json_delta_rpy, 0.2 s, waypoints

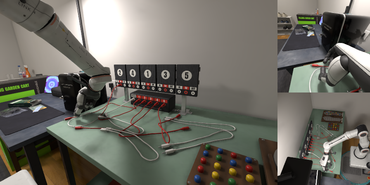R 450 292 802, -41 28 -87, 54 84 1, 5, tips 25 48 155, 26 85 156, 9 62 105, -14 57 94, -31 55 85. Base. Camera 125 -385 1097, 77 58 -28, 59 -81 -6

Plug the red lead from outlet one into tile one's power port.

{"arm": {"position": {"x": -2.4, "y": 3.2, "z": 0.0}, "rotation": {"roll": -0.1, "pitch": 0.1, "yaw": 0.3}, "thumb": {"thumb_x": 0.0, "thumb_y": 0.0, "thumb_z": 0.2}, "index": {"index_x": -0.1, "index_y": 0.1, "index_z": 0.0}, "middle": {"middle_x": 0.1, "middle_y": -0.3, "middle_z": -0.5}, "ring": {"ring_x": -0.4, "ring_y": 0.2, "ring_z": 0.3}, "little": {"little_x": 0.7, "little_y": 0.0, "little_z": 0.0}}, "base": {"forward": 0.3, "left": 0.0, "turn_left": 0.0}}
